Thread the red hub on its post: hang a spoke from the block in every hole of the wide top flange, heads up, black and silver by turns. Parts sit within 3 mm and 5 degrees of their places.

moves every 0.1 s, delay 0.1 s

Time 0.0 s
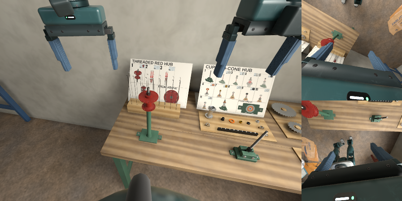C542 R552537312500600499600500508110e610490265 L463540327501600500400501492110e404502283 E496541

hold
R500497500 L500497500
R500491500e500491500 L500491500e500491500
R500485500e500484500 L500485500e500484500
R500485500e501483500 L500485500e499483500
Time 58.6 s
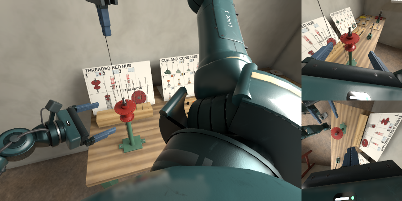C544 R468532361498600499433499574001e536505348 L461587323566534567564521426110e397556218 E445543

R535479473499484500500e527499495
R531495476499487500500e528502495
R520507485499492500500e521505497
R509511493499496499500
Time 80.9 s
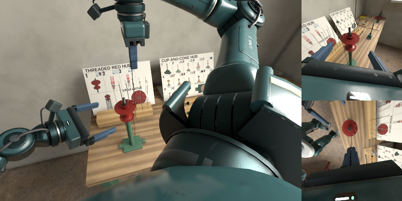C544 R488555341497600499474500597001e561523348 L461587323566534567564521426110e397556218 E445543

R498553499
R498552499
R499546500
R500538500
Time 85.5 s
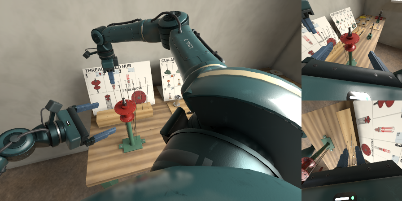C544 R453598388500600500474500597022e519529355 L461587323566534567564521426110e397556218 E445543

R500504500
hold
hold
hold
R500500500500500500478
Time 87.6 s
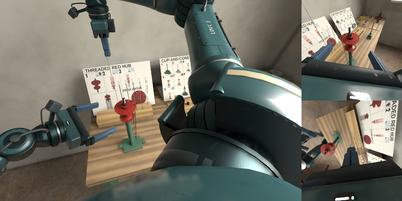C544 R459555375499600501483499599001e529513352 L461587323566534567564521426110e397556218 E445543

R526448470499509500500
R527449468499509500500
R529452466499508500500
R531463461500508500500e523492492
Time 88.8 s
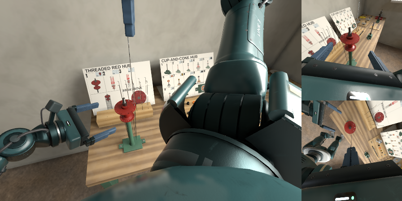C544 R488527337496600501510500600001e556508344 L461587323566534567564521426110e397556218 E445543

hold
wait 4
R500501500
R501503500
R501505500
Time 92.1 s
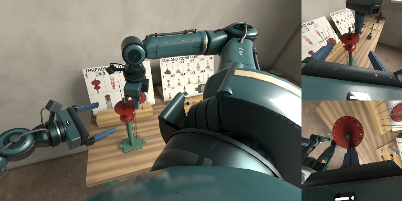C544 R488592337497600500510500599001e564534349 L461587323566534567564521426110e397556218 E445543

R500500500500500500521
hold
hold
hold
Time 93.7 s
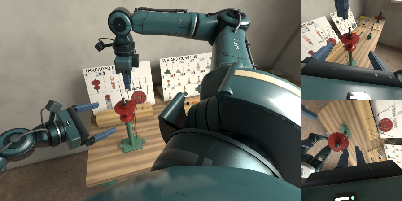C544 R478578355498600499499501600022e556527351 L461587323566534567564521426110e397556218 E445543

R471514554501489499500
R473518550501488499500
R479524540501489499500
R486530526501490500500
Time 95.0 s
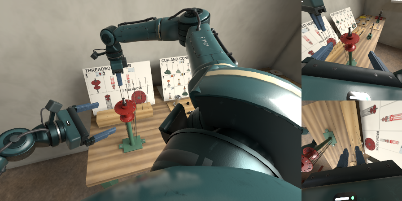C544 R464596382500600500474500596022e533527355 L461587323566534567564521426110e397556218 E445543

R500509499
R500509500
R500507500
hold
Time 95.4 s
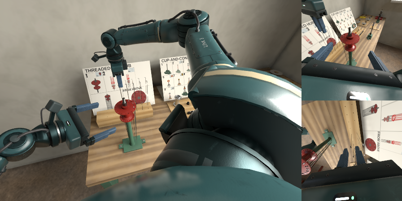C544 R464599382500600500474500596022e532528356 L461587323566534567564521426110e397556218 E445543

R500501500
hold
hold
R500500500500500500478
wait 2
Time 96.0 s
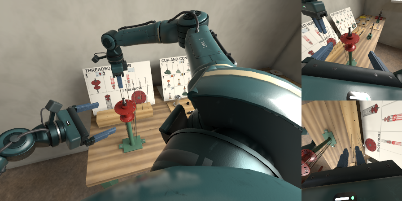C544 R464599382500600500474500596015e532528356 L461587323566534567564521426110e397556218 E445543

hold
hold
hold
R500495500
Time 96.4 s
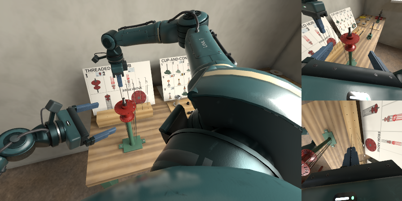C544 R464599382500600500474500596001e532528356 L461587323566534567564521426110e397556218 E445543

R500487500
R500474500
R500459500
R501447497500501500500e504481496
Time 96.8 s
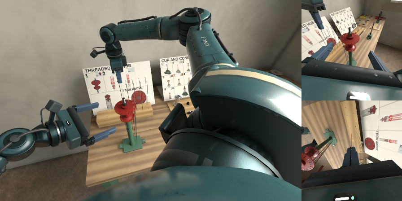C544 R464591382500600500474500596001e533527355 L461587323566534567564521426110e397556218 E445543

R504441492500503500500e506479495
R508440486500507500500e511481494
R512442479500512500500e513483494
R515443475500515501500e516483493
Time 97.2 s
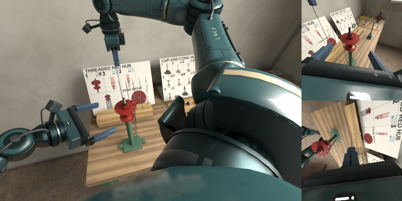C544 R466566377499600500481500598001e536519353 L461587323566534567564521426110e397556218 E445543

R517444473499516501500
R517444473499516500500
R516444472500516500500
R517447470500517500500
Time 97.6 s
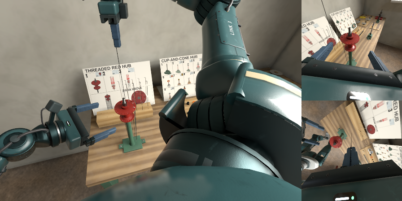C544 R473542366498600501504500600001e542513350 L461587323566534567564521426110e397556218 E445543

R520452465500517501500e511482489
R523464459500517501500e519482487
R527481452499516501500e525489487
R524495452499515500500e524496490
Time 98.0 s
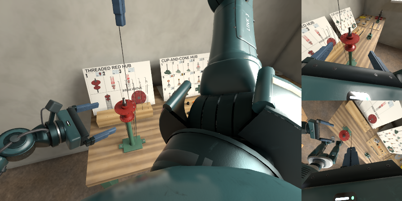C544 R482524350497600502528499596001e548506346 L461587323566534567564521426110e397556218 E445543

R515503457499513500500e515499494
R506507468499509500500
R502511482
R500511492
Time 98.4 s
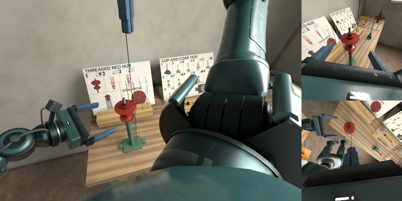C544 R488525334497600502543499590001e555504343 L461587323566534567564521426110e397556218 E445543

R499506498499501500500
hold
R500500500
hold
hold
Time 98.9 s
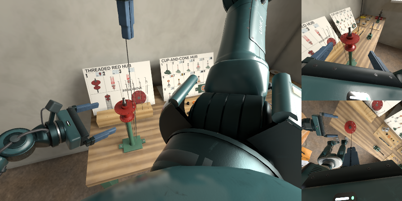C544 R488527333497600501544500590001e556505343 L461587323566534567564521426110e397556218 E445543

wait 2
R500501500
R500504499
R500506499
R500506500
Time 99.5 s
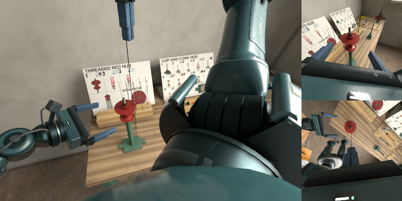C544 R488529333497600501544500590001e556506344 L461587323566534567564521426110e397556218 E445543

R500505500
R500505500
hold
R500501500
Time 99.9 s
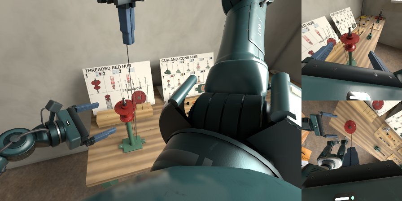C544 R488530333497600501544500590001e556507344 L461587323566534567564521426110e397556218 E445543

hold
hold
R500509500
R500519500
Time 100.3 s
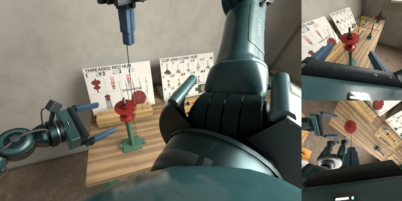C544 R488532333497600501544500590001e556508344 L461587323566534567564521426110e397556218 E445543

R499533501
R499543501
R499550501
R499552501
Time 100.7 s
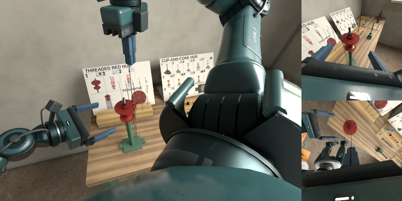C544 R487546333497600501544500590001e558514346 L461587323566534567564521426110e397556218 E445543

R499554501
R498553501
R498553500
R499552500
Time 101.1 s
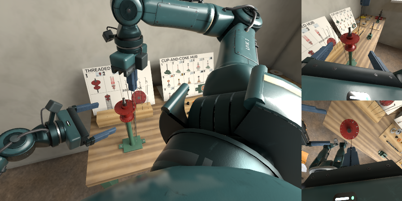C544 R487572333497600501544500590001e561527349 L461587323566534567564521426110e397556218 E445543

R499547500
R499538501e501515502
R499527500e501513502
R500518500e500505500
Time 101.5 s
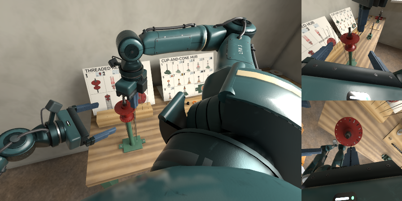C544 R487588333497600501544500590001e561532349 L461587323566534567564521426110e397556218 E445543

R500508500e500502500
hold
R500500500
hold
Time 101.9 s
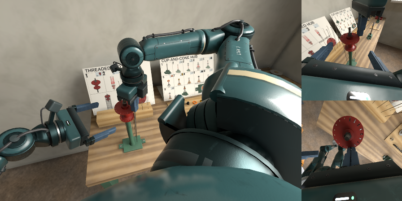C544 R487591333497600501544500590001e561533350 L461587323566534567564521426110e397556218 E445543

hold
R500500500500499500521
hold
hold
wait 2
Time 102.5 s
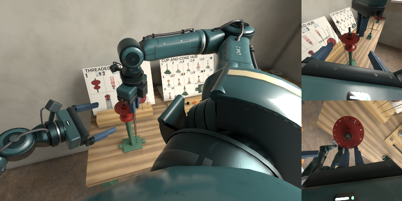C544 R487591333497600501543500590020e561533350 L461587323566534567564521426110e397556218 E445543

hold
R500496500
R500488500
R500478501
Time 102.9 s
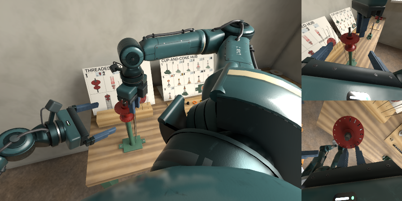C544 R487591333497600501543500590022e561533350 L461587323566534567564521426110e397556218 E445543

R499469503
R495470511500499500500
R490480523500495499500
R484491537500490499500
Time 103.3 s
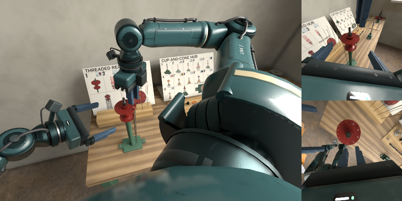C544 R485578337496600501542500591022e560530350 L461587323566534567564521426110e397556218 E445543

R478498548500486499500
R476503555500483499500e477487506
R475507556500481499500
R475509556501481499500
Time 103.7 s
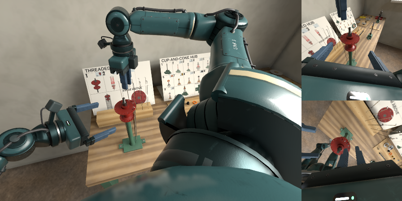C544 R477578354498600500525500597022e553527352 L461587323566534567564521426110e397556218 E445543

R475510556501481499500
R476513554501481500500
R477517551501481500500e461499504
R482522541501482499500e465502502
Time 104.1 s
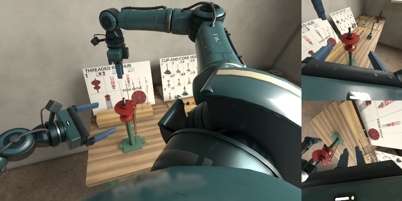C544 R467582378499600499497501600022e538524354 L461587323566534567564521426110e397556218 E445543

R489528526501485499500
R495528512501490500500
R498522505501494500500
R499513501
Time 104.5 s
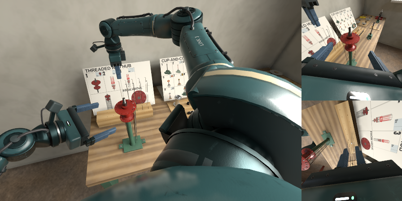C544 R462593390500600499475501597022e527527355 L461587323566534567564521426110e397556218 E445543

R500506500
hold
hold
hold
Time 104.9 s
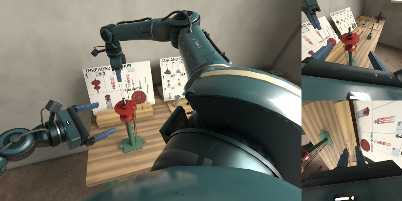C544 R461596390500600500473500596022e526528356 L461587323566534567564521426110e397556218 E445543

hold
R500504500
R501507500
R501508501
R500506501
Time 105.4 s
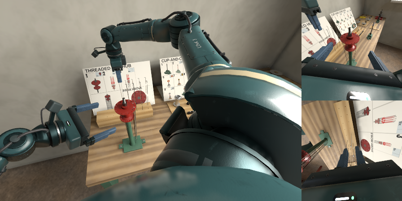C544 R462598390500600500473500596022e527529356 L461587323566534567564521426110e397556218 E445543

R500504500
hold
hold
hold
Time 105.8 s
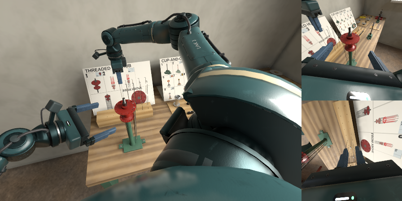C544 R462599390500600500473500596022e526530356 L461587323566534567564521426110e397556218 E445543

R500500500500500500478
hold
hold
hold
hold
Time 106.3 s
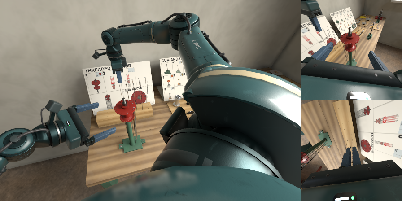C544 R462599390500600500473500596001e526530356 L461587323566534567564521426110e397556218 E445543

hold
R500495500
R500486500
R499471500
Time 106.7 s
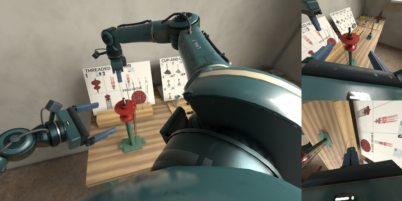C544 R462597390500600500473500596001e527529356 L461587323566534567564521426110e397556218 E445543

R499456500e501483497
R502444495500502500500e504477496
R507439487500506500500e512477495
R512439478500512501500e519480495
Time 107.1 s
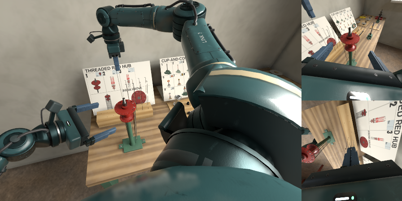C544 R462578389500600500476500597001e528523355 L461587323566534567564521426110e397556218 E445543

R516443471500518501500e523483494
R519446466499522500500e524485493
R520446464499524500500e521486493
R520446463500524501500e518485492
